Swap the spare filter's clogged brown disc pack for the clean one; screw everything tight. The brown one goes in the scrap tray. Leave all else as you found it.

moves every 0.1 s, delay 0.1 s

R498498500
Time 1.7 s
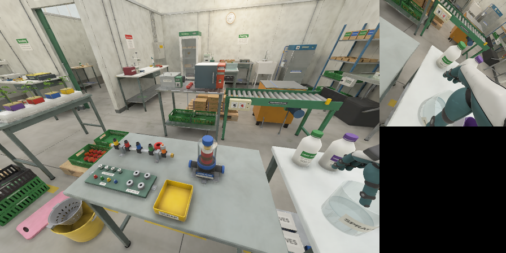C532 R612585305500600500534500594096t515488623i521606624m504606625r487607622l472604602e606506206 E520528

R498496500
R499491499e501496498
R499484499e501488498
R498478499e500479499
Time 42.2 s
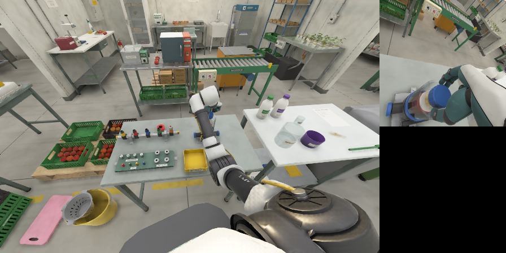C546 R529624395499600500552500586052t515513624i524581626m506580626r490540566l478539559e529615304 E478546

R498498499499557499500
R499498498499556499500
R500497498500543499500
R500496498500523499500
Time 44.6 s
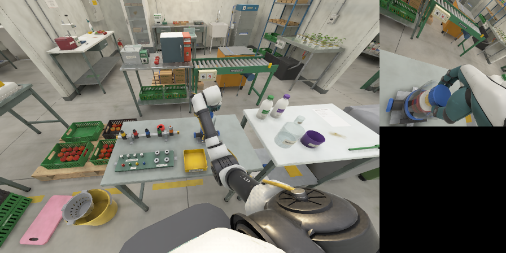C546 R529624395500600499522501597040t517519624i523574625m506574625r490540559l479541553e536616303 E478546

R499498499500443500500r500501499l500501498
R499498499500442501500
R500498498499442501500
R500498499499443501500r499501499
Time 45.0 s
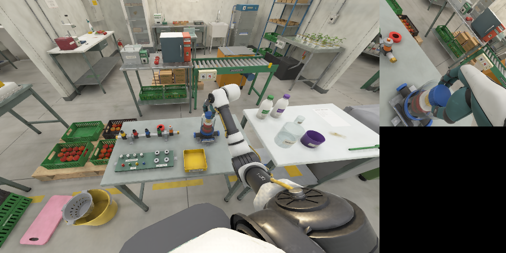C546 R529624395501600500444500583040t516519624i524573625m507574625r490541557l478542551e555612306 E478546

R500498499499445500500
R500498499500447500500
R500498499500454500500
R500498499499463501500
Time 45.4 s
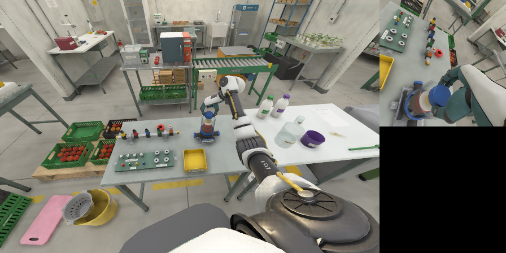C546 R529624395501600500402501520040t516518624i524574625m507574625r490542556l478542551e555599317 E478546

R500498498499469500500
R500498499499471500500
R500498498499477499500
R499498498500487499500
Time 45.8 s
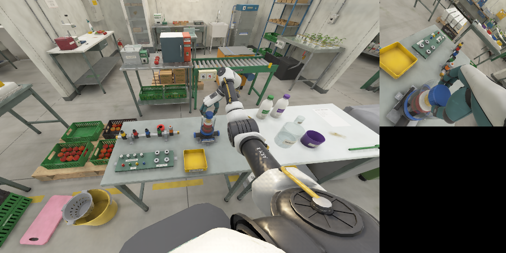C546 R529624395499600500404499473040t517519624i524574625m507574625r490542556l478542551e546584327 E478546

Rt498528492r500501500
hold
hold
R500498498499501499500t498516497i499492499m500492498
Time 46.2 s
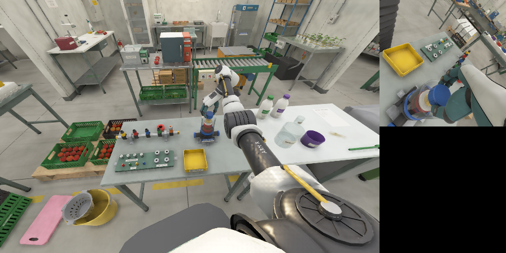C546 R529624395499600501407500462040t517519624i524574625m507574625r490543556l478542551e543579329 E478546

R500498498499503499500t500501500i500499500m500499500
R500499498499510499500t500498500i500502500m500502500r500499500
R500499498500519499500t500496500i500504500m500504500
R500499497500529500500t500494500i499506500m500506500r500499502l500499501
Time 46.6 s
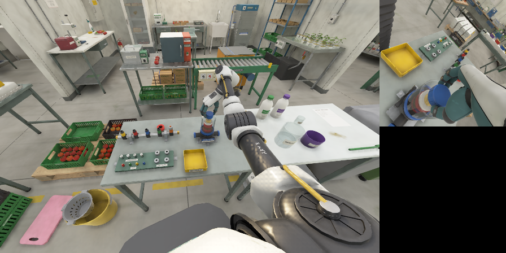C546 R529624395500600500405500467043t517517625i525576626m507576626r490543556l478542551e544582328 E478546

R500498497499536500500t499495500i499506500m500504500r500498503l500498504
R500498497499541500500t498498500i499502500r500499506l501497504
R499497497500547500500r500499504l501499505
R498498497500552500500t499501500
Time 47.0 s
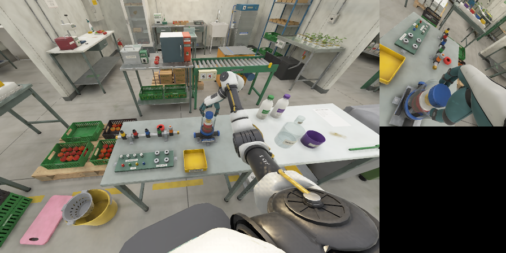C546 R529624394501600500401501514054t517512624i523582626m507580626r490540560l478540554e554597318 E478546

R498498498501555500500r500500502l500500503
R498498499501555500500r500500502
R498498499500556500500r500500502l500500502
R499498499500556500500r500500502
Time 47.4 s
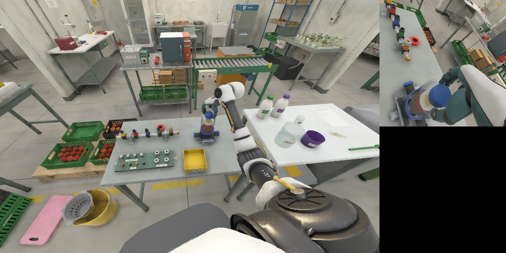C546 R529624394500600500437500578053t516513624i523581626m507580626r490540563l478539558e557610307 E478546

R499498499500556500500r500500502l501500501
R499499499500556499500
R499499499499556499500r500500501
R499499499499556499500
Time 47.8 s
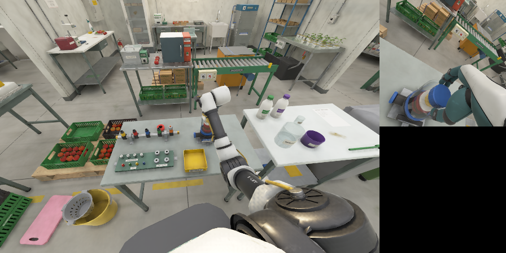C546 R529624395499600500511500599053t516513624i523581626m507580626r490540565l479539559e540617303 E478546

R499498499499556499500
R498498498499556499500
R498498498499555499500
R499497498499555499500
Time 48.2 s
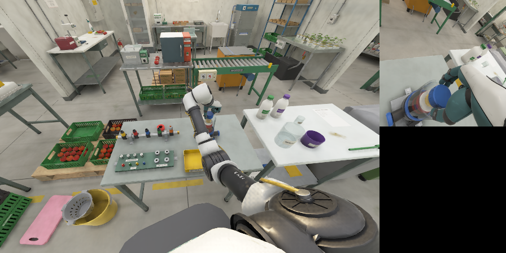C546 R529624395499600500578501563053t516513624i523581626m507580626r490540566l479539559e523610307 E478546

R499497499500552499500
R499497499500545499500
R499498499500528500500
hold
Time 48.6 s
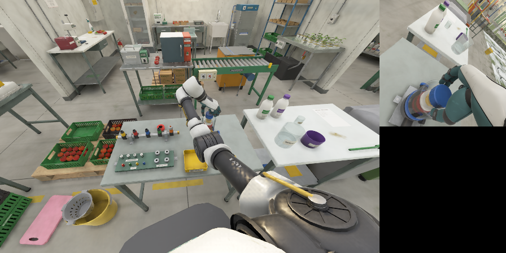C546 R529624394500600500600500496053t516513624i523581626m507580626r490540566l479539559e516594318 E478546

hold
hold
hold
hold
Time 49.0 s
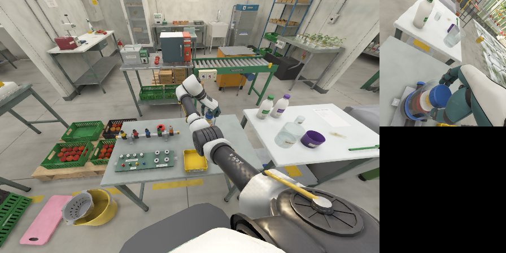C546 R529624394500600500599500486053t516513624i523581626m507580626r490540566l479539559e516591320 E478546

R500498499
hold
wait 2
R499498498500499500500t499505500i500495500m499494500
hold
